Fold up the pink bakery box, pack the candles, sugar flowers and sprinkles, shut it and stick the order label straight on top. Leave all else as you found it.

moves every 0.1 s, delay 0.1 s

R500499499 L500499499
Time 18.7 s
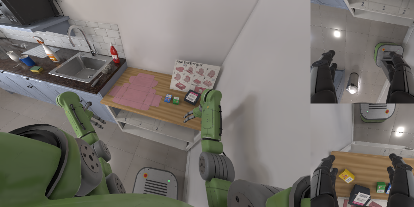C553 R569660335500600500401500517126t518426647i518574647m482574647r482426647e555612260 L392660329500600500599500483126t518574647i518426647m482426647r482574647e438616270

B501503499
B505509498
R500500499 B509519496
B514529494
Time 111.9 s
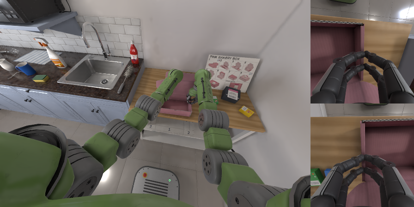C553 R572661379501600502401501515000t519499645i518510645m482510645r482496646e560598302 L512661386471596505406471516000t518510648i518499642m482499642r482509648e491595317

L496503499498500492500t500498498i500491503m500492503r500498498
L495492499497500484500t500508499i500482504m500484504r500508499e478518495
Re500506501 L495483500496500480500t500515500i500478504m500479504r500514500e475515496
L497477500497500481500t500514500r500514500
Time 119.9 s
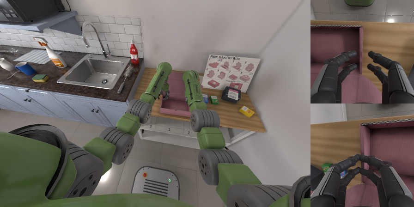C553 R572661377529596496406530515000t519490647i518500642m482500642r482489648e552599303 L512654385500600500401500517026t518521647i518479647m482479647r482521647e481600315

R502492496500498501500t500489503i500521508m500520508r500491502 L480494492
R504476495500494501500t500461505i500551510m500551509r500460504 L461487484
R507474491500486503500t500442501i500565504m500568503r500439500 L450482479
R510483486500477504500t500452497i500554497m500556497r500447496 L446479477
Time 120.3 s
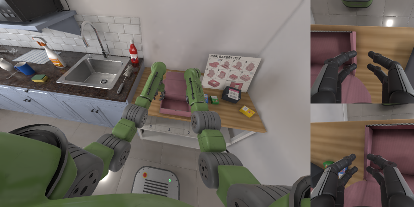C553 R573655374527596499404527505071t519455652i518542653m482542652r482457653e552599297 L498650378500600500401500517026t518521647i518479647m482479647r482521647e472604306

R512494483499473505500t500471494i500530494m500531494r500470494e511521481 L446479477e474496481
R514497484499472505500 L446479478
R514498486498472505500t500496499m500502499r500497499 L448481480
R514499487498471505500i500501499r500500499 L448482481
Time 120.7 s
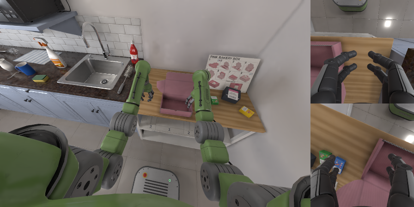C553 R579654369519598507408520466126t519426646i518572647m482572647r482428647e557608290 L477642371500600501401500517026t518521647i518479647m482479647r482521647e462604298

R514497487497472505500t500502500 L447481480
R514497486497472505500i500499500m500499500 L448481480
R513496486497472505500 L455483482
R513497486496472504500 L464486485
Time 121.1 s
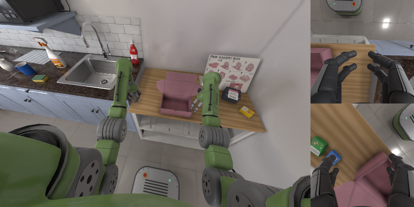C553 R585652363507599508432511428126t519428647i518571647m482571647r482429646e562610286 L455634363500600501401500517026t518521647i518479647m482479647r482521647e454600291

R513497488496474503500t500501500i500499500r500501500 L470489488
R512498489496477502500 L476492491
R510498490496479502500 L486495494
R509498491496480502500
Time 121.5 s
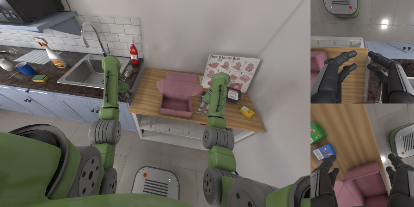C553 R589652359502600504456505410125t519429647i518570647m482571647r482430647e566610285 L447632360500600500401500517026t518521647i518479647m482479647r482521647e450597287

R509498491496480501500
R509498491497482501500
R506498493498489501500
hold
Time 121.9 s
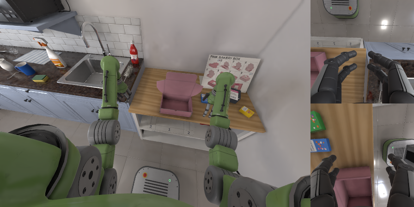C553 R592651356500600500479500402125t519430647i518570647m482571647r482430647e568609285 L446632359500600500401500517026t518521647i518479647m482479647r482521647e450597287

hold
hold
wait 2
B506497500
B516491501
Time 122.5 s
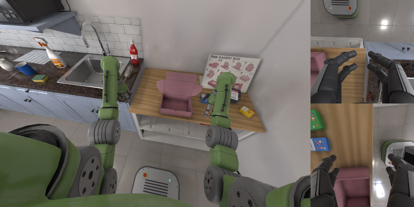C553 R592651356500600500479500402125t519430647i518570647m482571647r482430647e568608286 L446631359500600500401500517026t518521647i518479647m482479647r482521647e451597288

B528484501
B538479501
B546476501
B549474502
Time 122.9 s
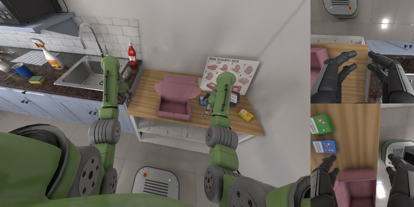C553 R593651357500600500479500402125t519430647i518570647m482571647r482430647e571609289 L447631360500600500401500517026t518521647i518479647m482479647r482521647e453597292

B548474502
B545476501
B538480501
B529484501
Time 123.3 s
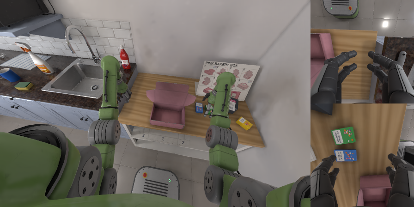C553 R592652356500600500479500402125t519430647i518570647m482571647r482430647e568608286 L446632359500600500401500517026t518521647i518479647m482479647r482521647e451597288

B517490501
hold
hold
hold
